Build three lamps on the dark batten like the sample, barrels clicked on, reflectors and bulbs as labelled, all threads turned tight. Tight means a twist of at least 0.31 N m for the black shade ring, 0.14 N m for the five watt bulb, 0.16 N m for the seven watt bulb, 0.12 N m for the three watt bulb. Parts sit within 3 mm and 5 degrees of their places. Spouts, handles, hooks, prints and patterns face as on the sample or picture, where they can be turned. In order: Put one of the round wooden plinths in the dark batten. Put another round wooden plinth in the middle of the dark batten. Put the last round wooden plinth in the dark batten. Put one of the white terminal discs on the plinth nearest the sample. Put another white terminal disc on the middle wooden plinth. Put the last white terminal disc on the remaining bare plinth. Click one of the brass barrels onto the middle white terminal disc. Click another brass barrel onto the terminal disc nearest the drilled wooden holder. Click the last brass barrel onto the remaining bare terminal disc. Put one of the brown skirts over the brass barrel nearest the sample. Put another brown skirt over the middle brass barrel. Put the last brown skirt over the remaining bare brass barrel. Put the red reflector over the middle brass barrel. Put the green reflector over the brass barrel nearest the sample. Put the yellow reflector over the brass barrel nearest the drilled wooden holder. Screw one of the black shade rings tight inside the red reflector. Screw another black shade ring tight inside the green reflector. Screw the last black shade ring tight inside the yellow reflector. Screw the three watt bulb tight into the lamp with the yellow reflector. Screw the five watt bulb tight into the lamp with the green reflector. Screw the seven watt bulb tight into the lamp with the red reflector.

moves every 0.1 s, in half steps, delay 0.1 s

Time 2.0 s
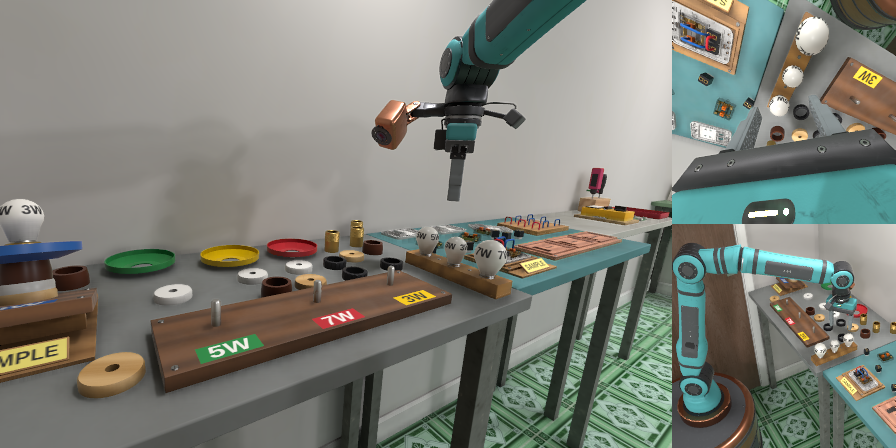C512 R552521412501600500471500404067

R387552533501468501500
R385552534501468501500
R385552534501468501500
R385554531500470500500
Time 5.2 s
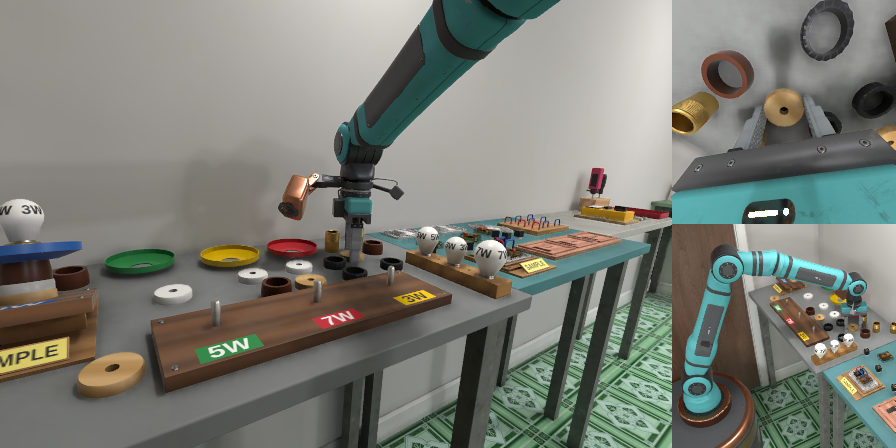C512 R512555424500600500513500401052

R504442483500520500500
R512426462500532500500
R519426434500540500500
R526442409500544500500
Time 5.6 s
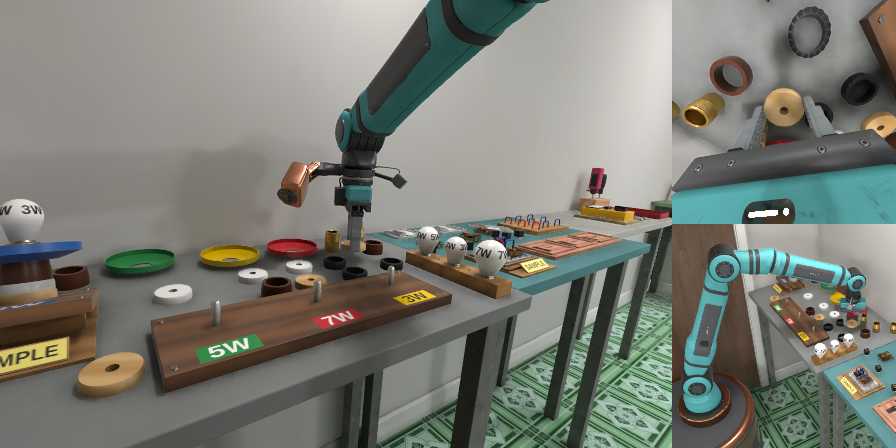C512 R513545421500600500499500400053

R529462395500546500500
R532474390500546500500
R534476388500546500500
R532478387500546500500
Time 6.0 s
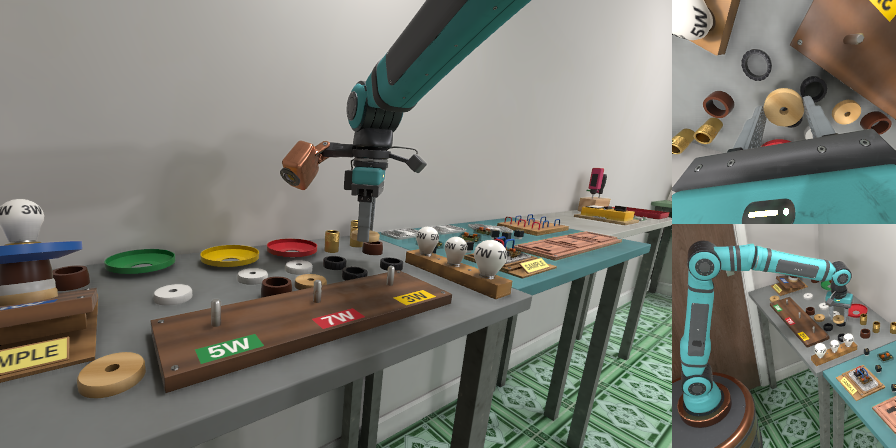C512 R518538403500600500471500404053

R531482391499544499500
R529490398499542499500
R524506422499534499500
R515524448500526500500
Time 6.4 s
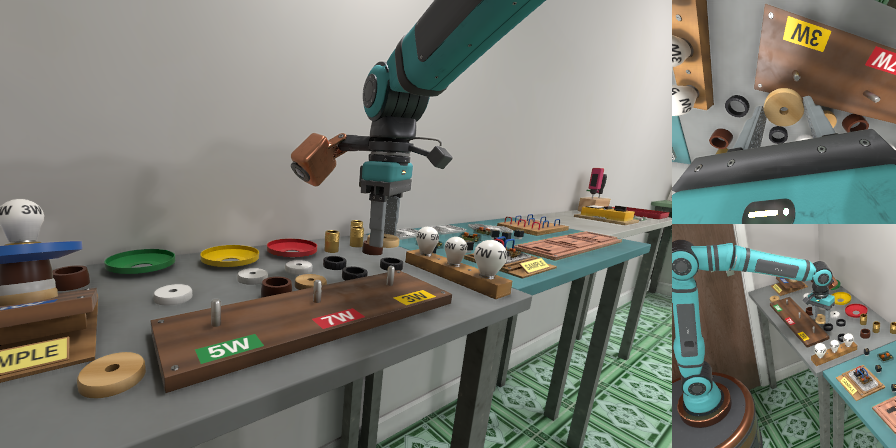C512 R523536385500600500447500415053

R507530475500516500500
hold
hold
R503498497
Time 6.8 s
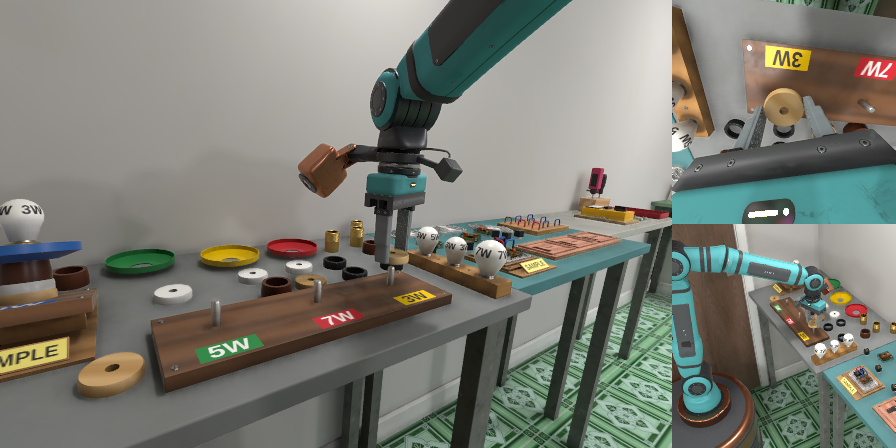C512 R524540380500600500439500421053

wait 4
R500496497
hold
hold
R500496497
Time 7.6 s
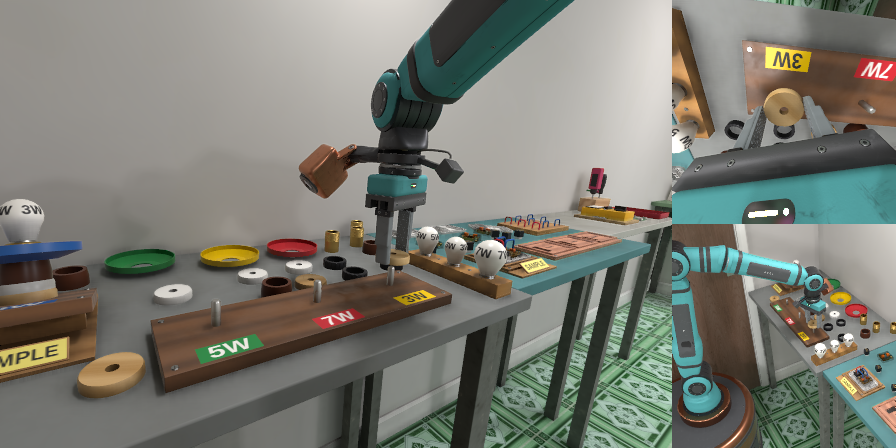C512 R525540380500600500439500421053

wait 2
R500506500
R500516500
R500522500
R500524500
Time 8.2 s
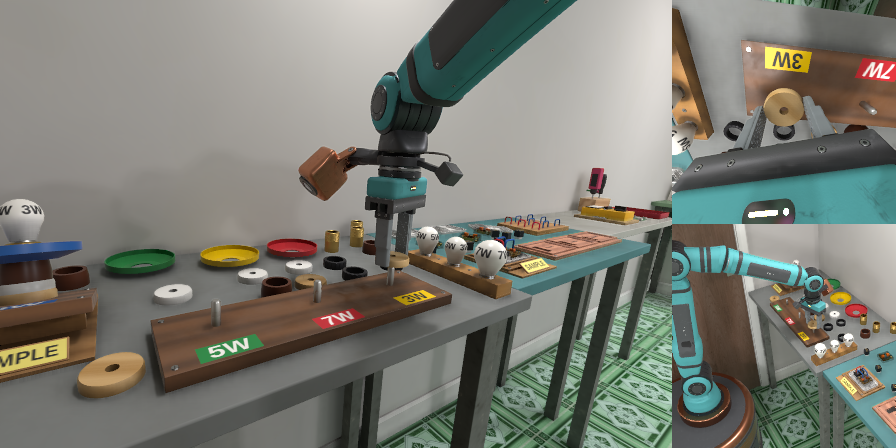C512 R525543380500600500439500421053

R500530500
R500538500
R500536497
R500528497501500501514
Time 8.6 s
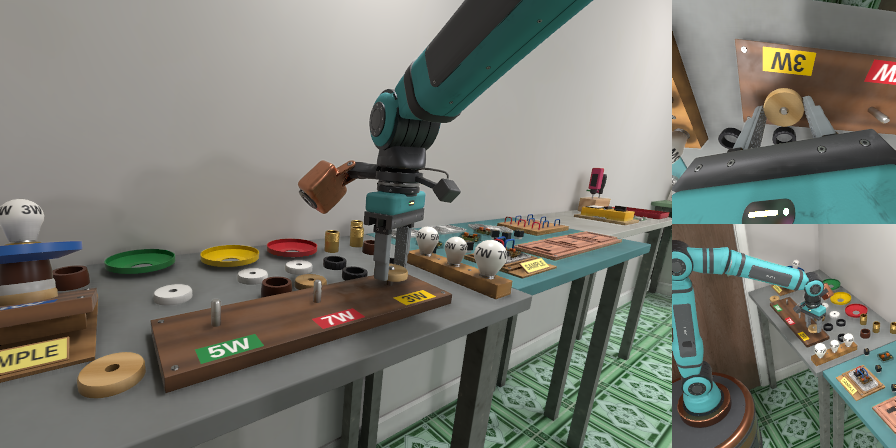C512 R525549380500600500439500421053

R500514497
hold
hold
R500494500
R500478500
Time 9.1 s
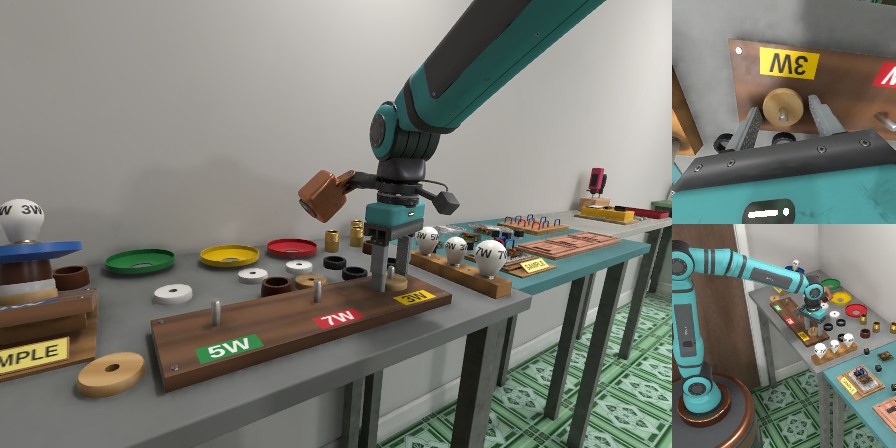C512 R525551380500600500439500421067

R499460499500504500500
R493438498500516500500
R482428501500532500500
R460438504500542500500
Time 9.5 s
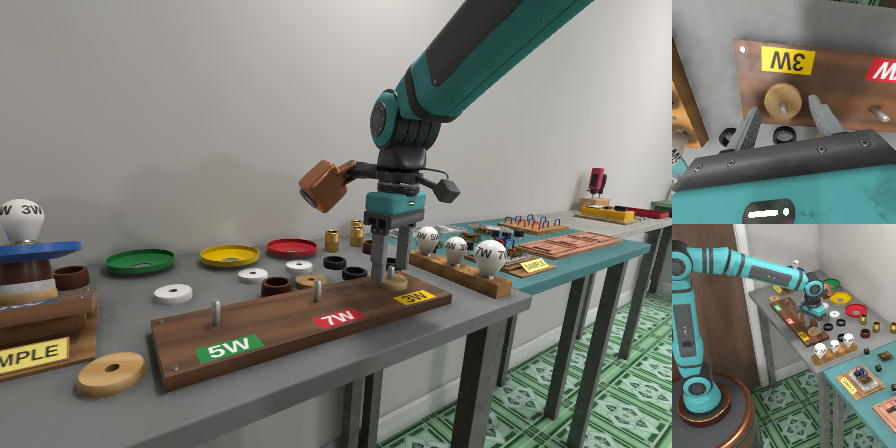C512 R524544380500600500435500424067

R439456507500546500500
R422482509500546500500
R416500511500546500500
R415510510500546500500
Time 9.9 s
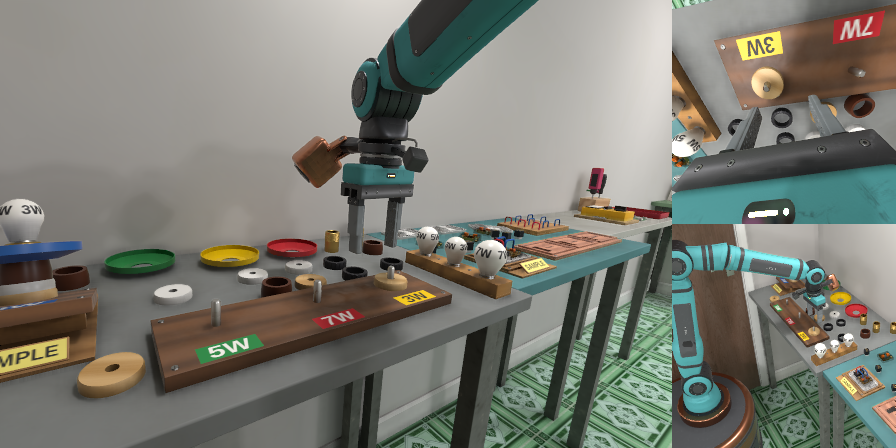C512 R513537382500600500417500445067

R416514509500546500500
R419520509500546500500
R425526509501544501500
R444538507501538501500
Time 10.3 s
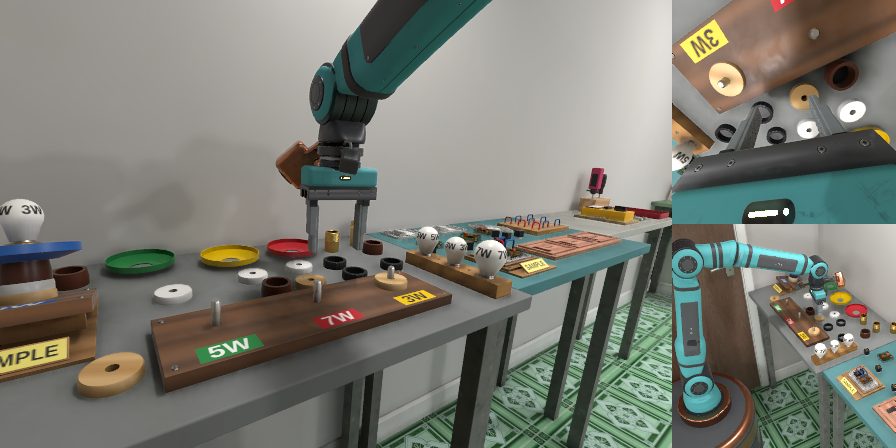C512 R499540384500600500404500471067

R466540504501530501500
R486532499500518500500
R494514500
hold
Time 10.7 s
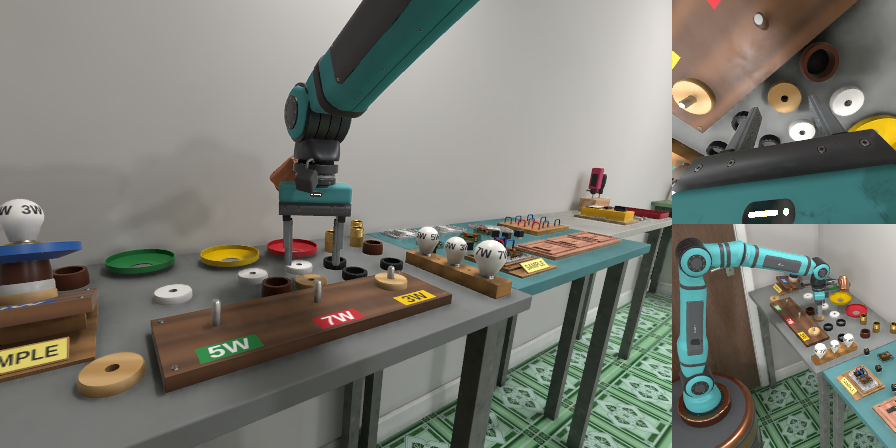C512 R492547384500600500401500487067

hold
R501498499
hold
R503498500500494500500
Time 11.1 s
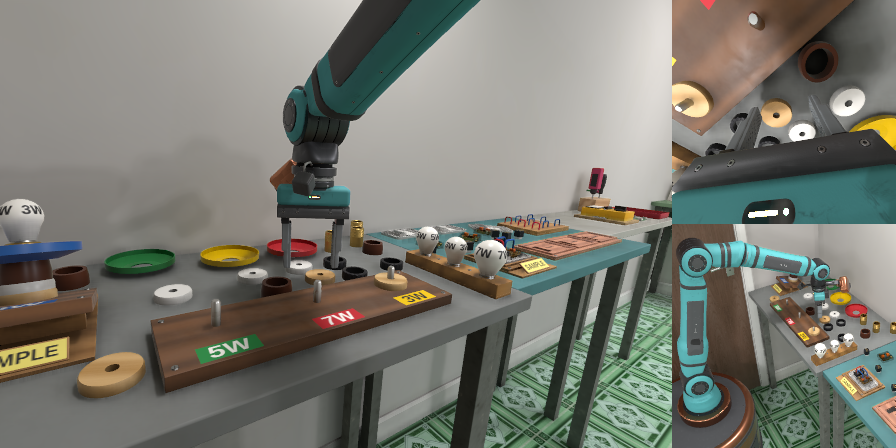C512 R492547385500600500401500487067

R504498504500480500500
R507498507500466500500
R508498512500458500500
R508498512500456500500
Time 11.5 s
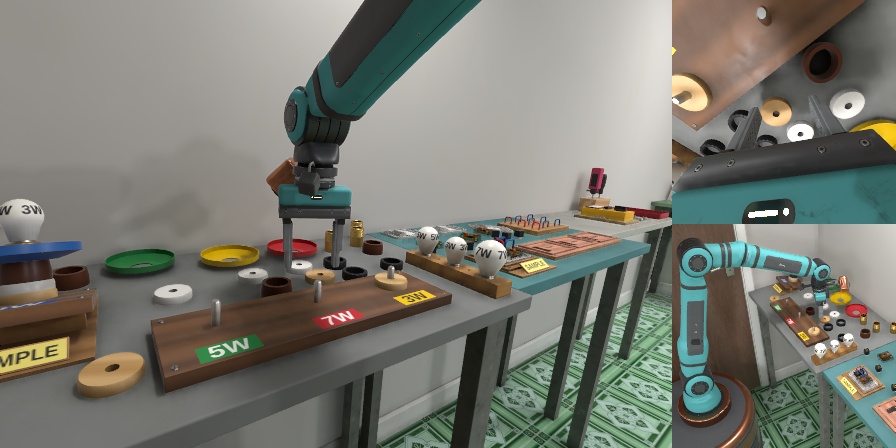C512 R493547386500600500403500475067

R508498512500456500500
R508498512500456500500
R509498510500456500500
R509498510500458500500
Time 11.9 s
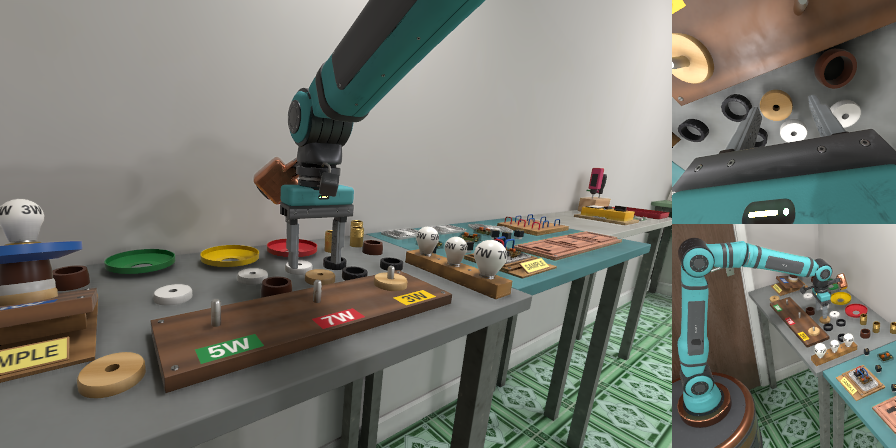C512 R494547388500600500412500452067

R509498510500458500500
R508498512500458500500
R508498512500458500500
R505498509500466500500
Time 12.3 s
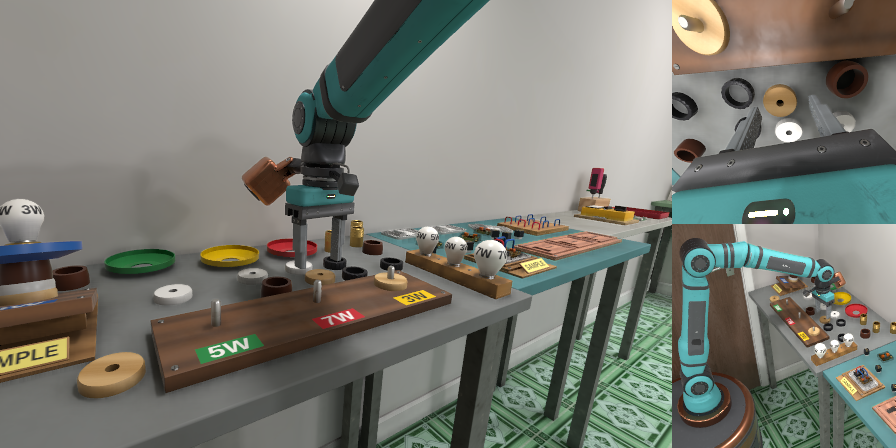C512 R496547390501600500430500429067

hold
hold
hold
R501508499500500503500
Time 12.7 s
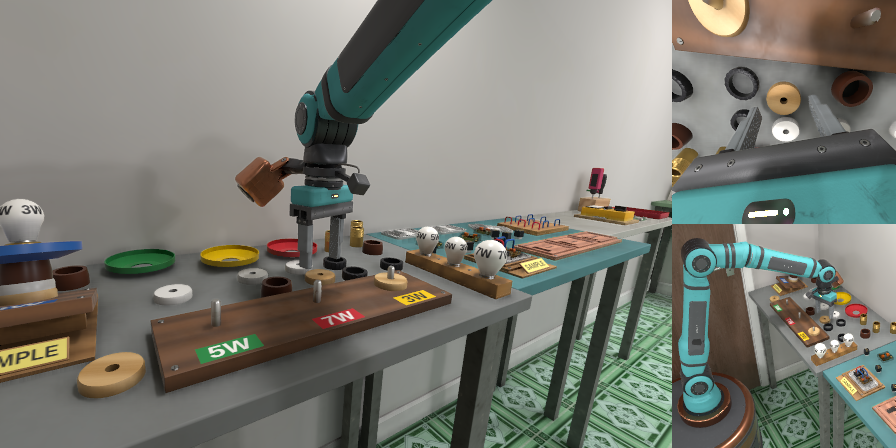C512 R496547391501600500439500421067

R501520499
R501530499
R501532499
R501526499
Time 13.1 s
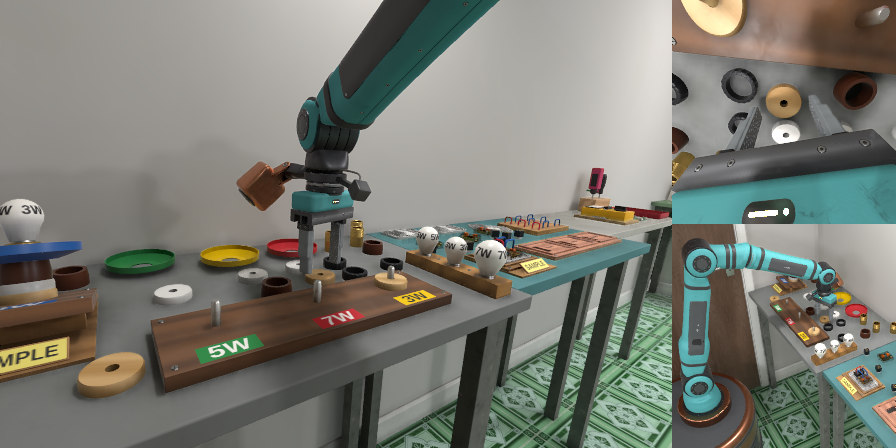C512 R496551391499600500439500421067

R501520499
R501512499
hold
hold
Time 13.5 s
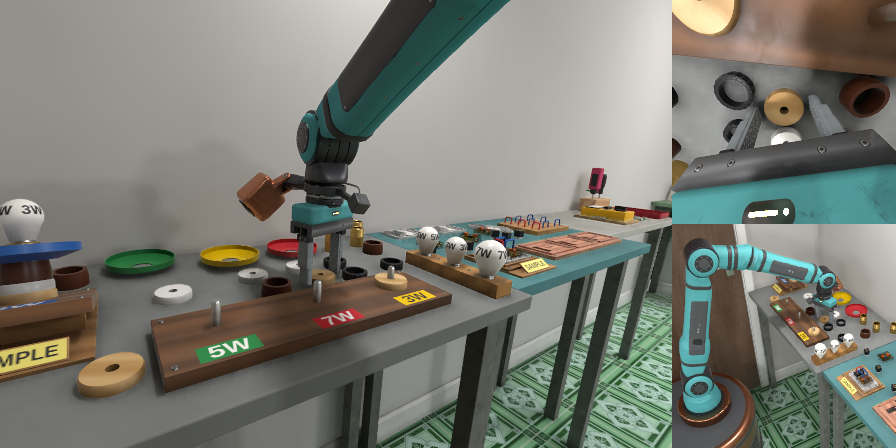C512 R496555391499600500439500421067

R499498499500500500480
hold
hold
R501498499
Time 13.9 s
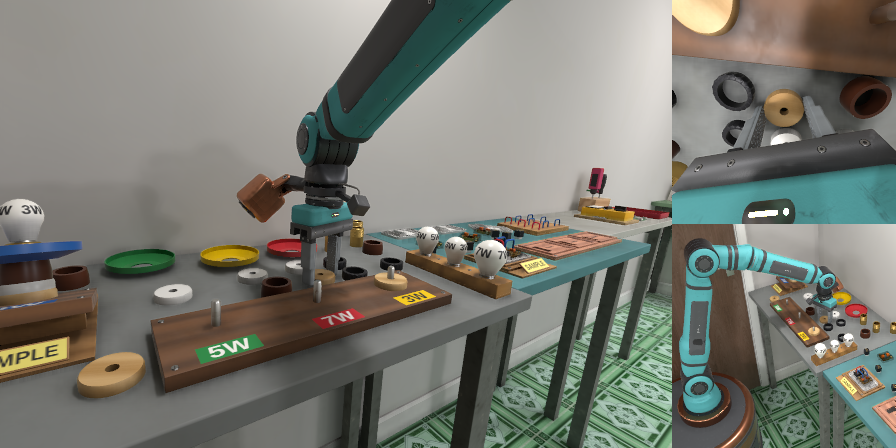C512 R496555391499600500439500421052

hold
R501494499500500500494
R501490499
R500476497500506500500
R500462494500514500500
R501444486500526500500
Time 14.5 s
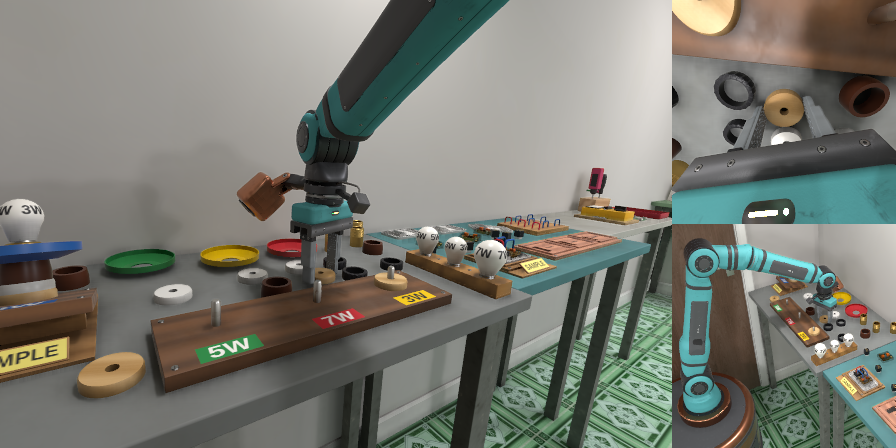C512 R496553391499600500437499422052

R501434475500536500500
R502436458500542500500
R501446442500544500500
R501460429500542500500
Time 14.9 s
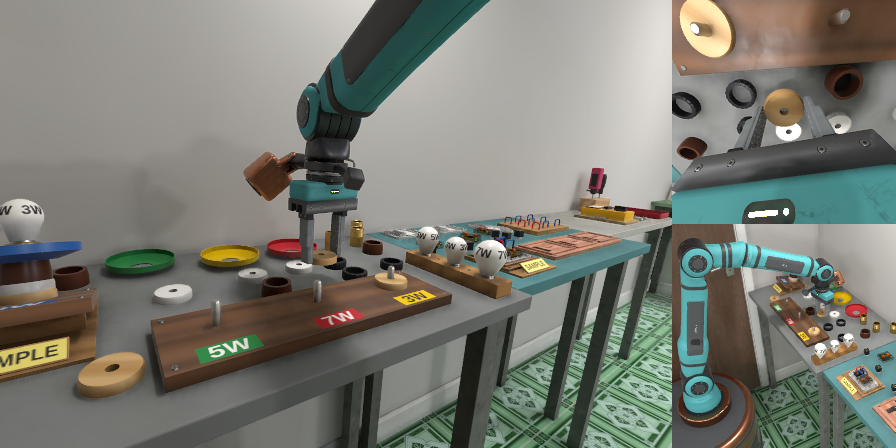C512 R496543386499600500422499437052

R501470424500542500500
R502476422500542500500
R502480422500544500500
R501486424500542500500
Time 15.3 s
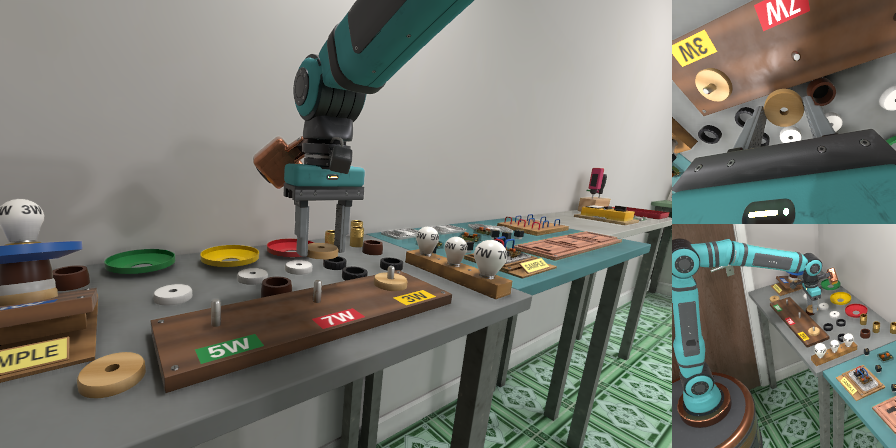C512 R496538373499600500408499460052

R501496429500540500500
R500514446499534499500
R500526467499526499500
R501524486
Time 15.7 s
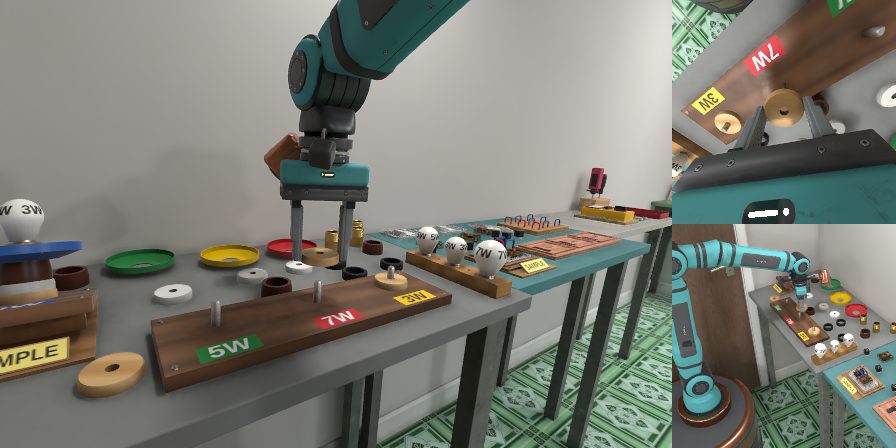C512 R497538362500600500402500482052

R500512494500506500500
hold
hold
hold
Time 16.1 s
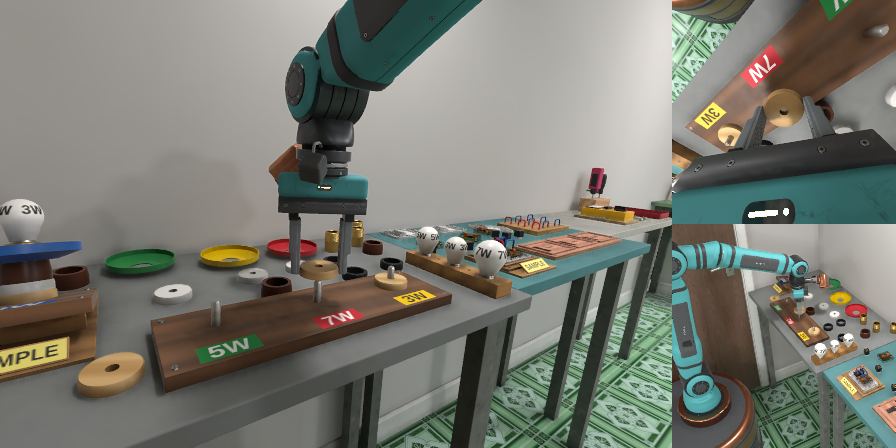C512 R496541361500600500401500487052

R501506499
R500514497
R500520497
R500524497
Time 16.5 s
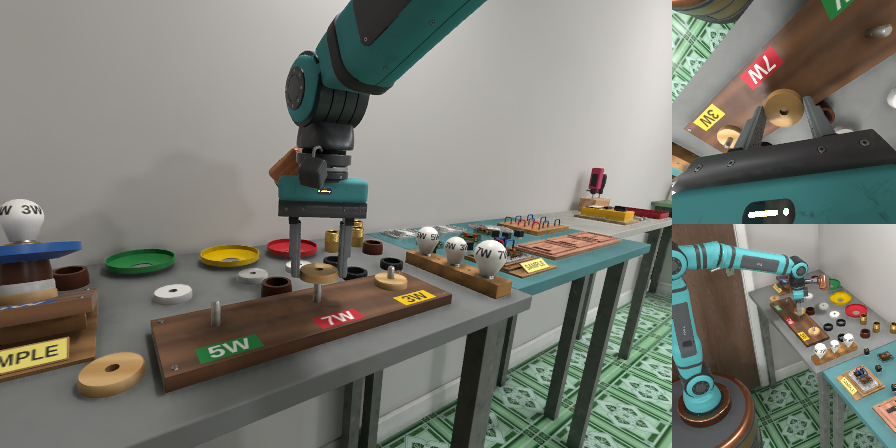C512 R496542361500600500401500487052

R501530499
R501538499
R501536499
R501526499
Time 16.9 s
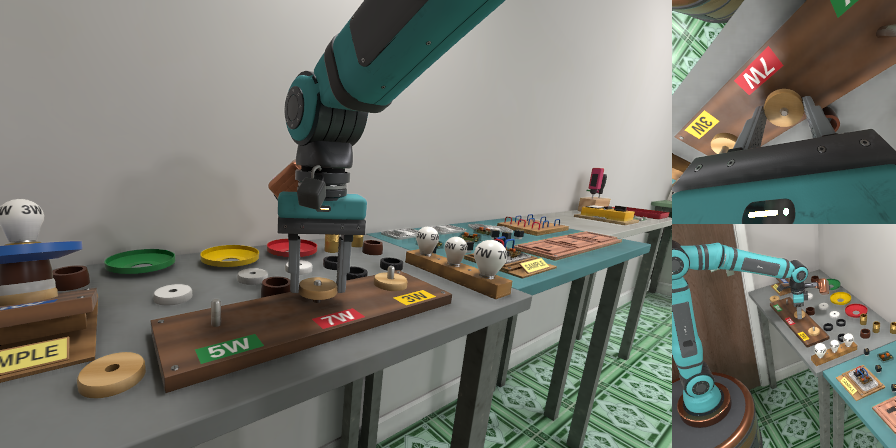C512 R496549361500600500401500487052

R501512499
R501502499500500500514
hold
hold
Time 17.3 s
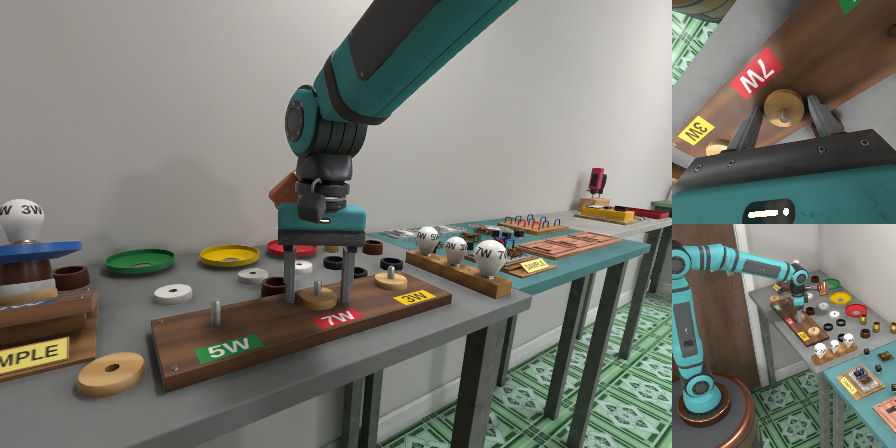C512 R497551361500600500401500487066

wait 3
R500496500
R500480500
R499460499501504501500
R491432490501522501500
R478418479500544500500
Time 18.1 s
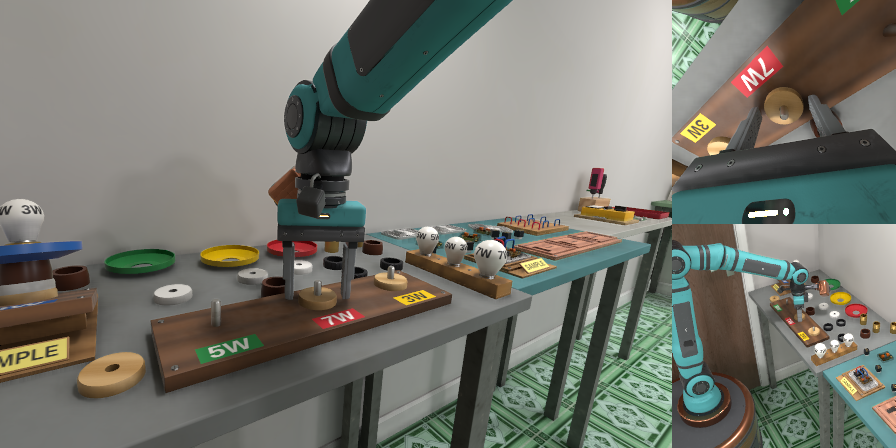C512 R496547361500600500401500488066

R454432458500562500500
R429458440500570500500
R410486422500574500500
R399502416499578501500
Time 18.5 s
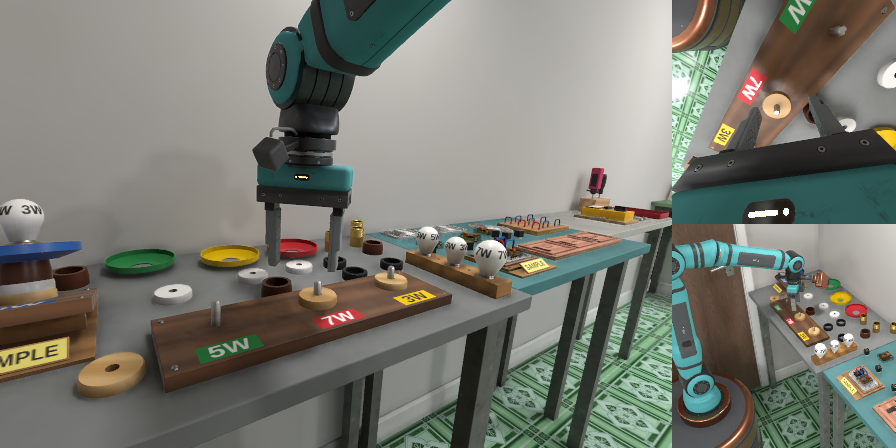C512 R487537353500600501403500524066

R397510413499580501500
R397512413499580501500
R397512413499580501500
R400512413499580501500
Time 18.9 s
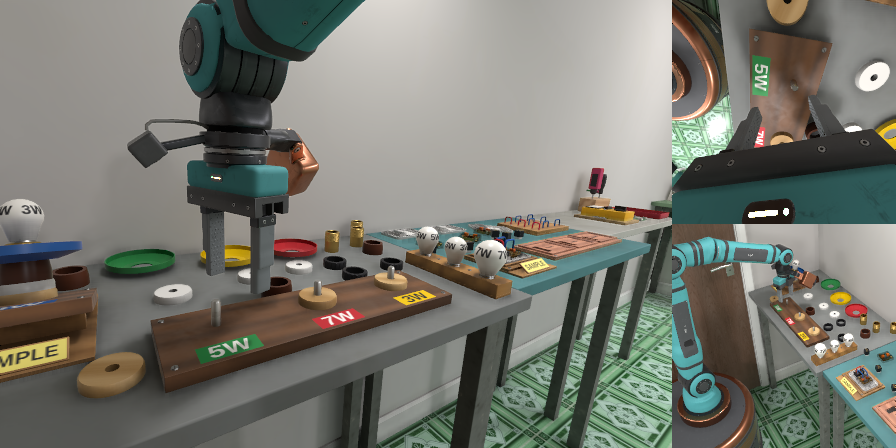C512 R469538338500600501426499567066

R405516419499576501500
R416522428497568500500
R442534450497554500500
R467540470499538501500
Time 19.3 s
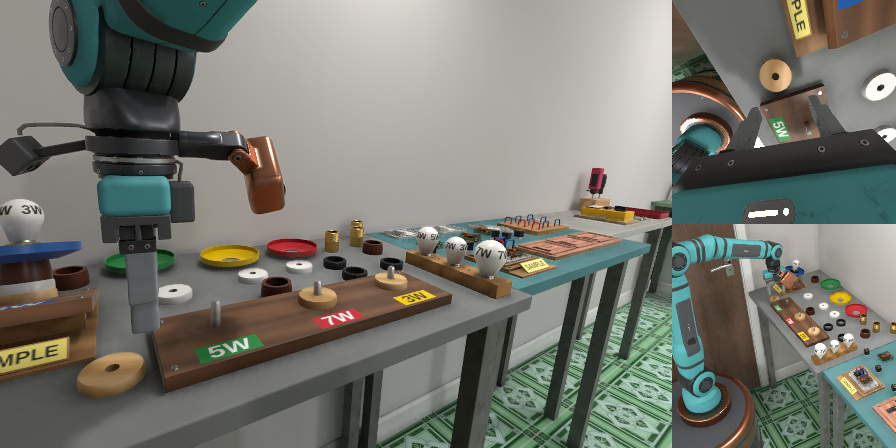C512 R453542325500600500462500593066

R489532488499520501500
hold
hold
R503498500
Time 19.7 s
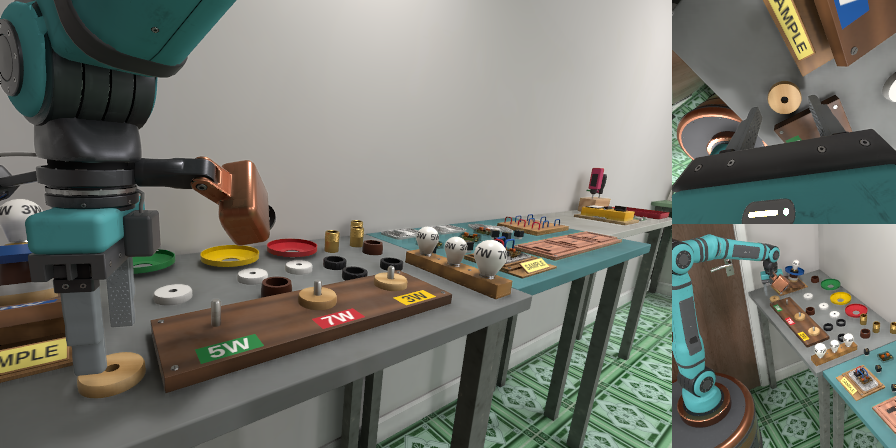C512 R450547322500600500474500597066

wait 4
R503496500
hold
hold
R503510500
R503522500501502499500
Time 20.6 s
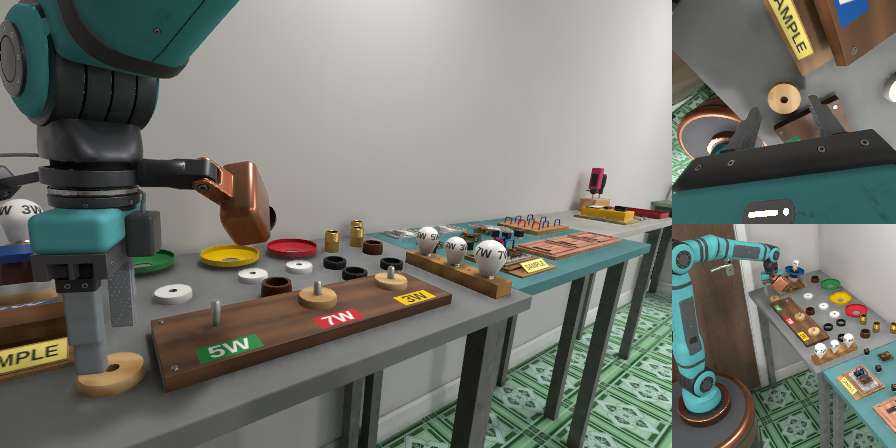C512 R450547322500600500474500597066

R503532500
R503532500
R503528500
R503522500
